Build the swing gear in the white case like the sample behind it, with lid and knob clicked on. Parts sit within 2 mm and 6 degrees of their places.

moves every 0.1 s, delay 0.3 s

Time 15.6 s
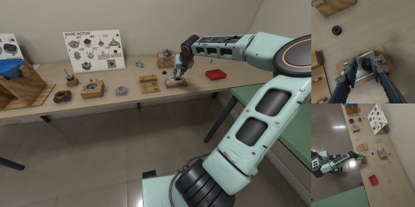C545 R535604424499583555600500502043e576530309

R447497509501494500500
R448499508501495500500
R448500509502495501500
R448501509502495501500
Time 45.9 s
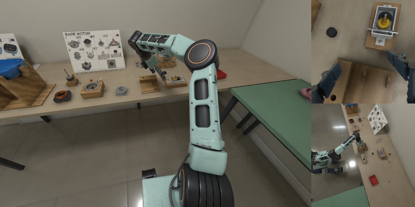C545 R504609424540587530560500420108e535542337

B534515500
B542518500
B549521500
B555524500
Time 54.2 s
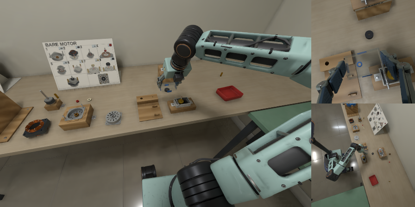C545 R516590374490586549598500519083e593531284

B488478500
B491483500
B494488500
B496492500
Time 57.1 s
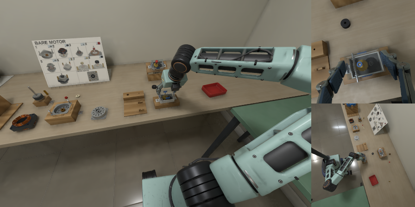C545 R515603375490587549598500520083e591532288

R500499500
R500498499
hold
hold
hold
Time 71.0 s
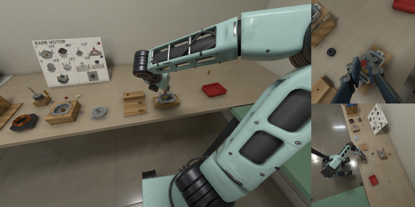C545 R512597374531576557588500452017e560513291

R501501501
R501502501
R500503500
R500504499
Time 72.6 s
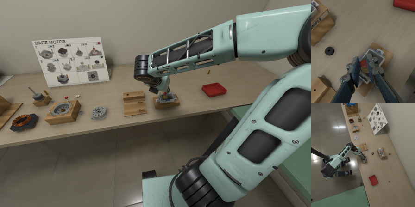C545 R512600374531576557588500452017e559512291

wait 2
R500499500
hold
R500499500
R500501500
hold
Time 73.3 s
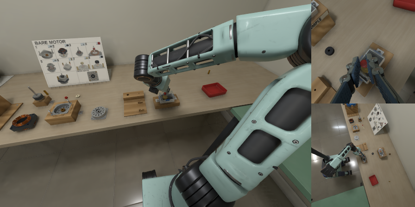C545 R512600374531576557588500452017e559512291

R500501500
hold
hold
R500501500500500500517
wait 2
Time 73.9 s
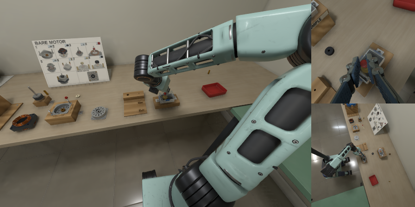C545 R512601374531576557588500452017e559512291

hold
hold
hold
hold
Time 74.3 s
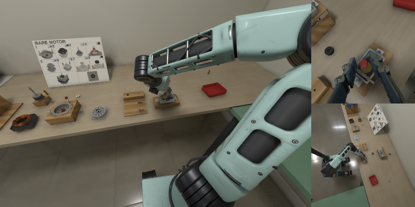C545 R512601374531576557588500452034e559512291

hold
R499484498500500500540
R497468496500500500540e509500491
R496462491500500500540e511501492
R494463488500500500540e508501492
R493468487500500500540e504500493
R494478489500500499540e500499496
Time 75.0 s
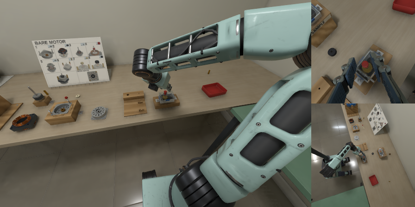C545 R512592372531576557588500452046e562513288

R497489494500501499540
R499497498500501500540
R500500500500500500529
hold
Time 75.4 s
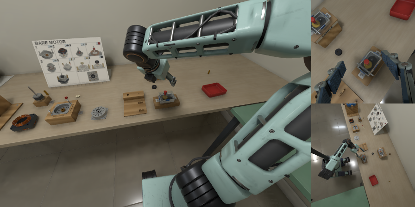C545 R509580367531576557588500452102e563512286

hold
hold
hold
hold
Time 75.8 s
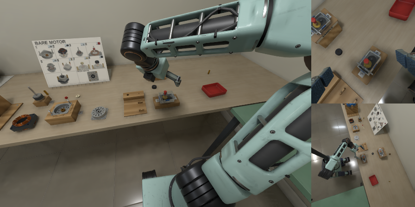C545 R509579367531576557588500452138e563512286

hold
hold
hold
hold
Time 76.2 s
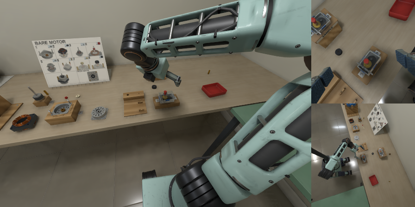C545 R509580367531576557588500452138e563512286

hold
hold
hold
hold
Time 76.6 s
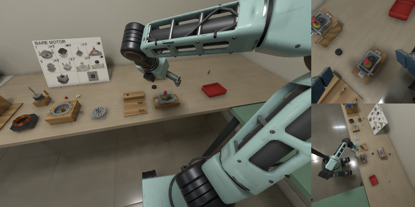C545 R509580367531576557588500452138e563512286

done
